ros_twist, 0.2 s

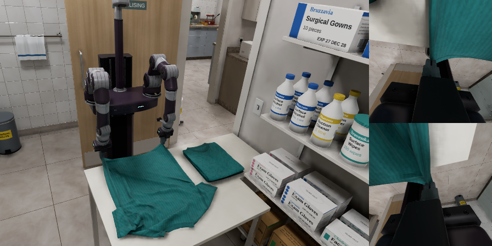R 288 -225 860, -26 -2 -96, 0 -100 3, 3. L 288 179 860, -23 -3 -97, -1 -100 3, 3. Base. Camera 1556 -493 1815, -73 48 -48, 50 86 10

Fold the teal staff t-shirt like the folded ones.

right_twist: {linear: {x: 0.000, y: 0.054, z: 0.043}, angular: {x: 0.38, y: 0.10, z: -0.05}}
right_gripper: {position: 0.003}
left_twist: {linear: {x: 0.004, y: -0.066, z: 0.045}, angular: {x: -0.16, y: 0.06, z: 0.06}}
left_gripper: {position: 0.000}
cmd_vel: {linear: {x: 0.000, y: 0.000}, angular: {z: 0.00}}
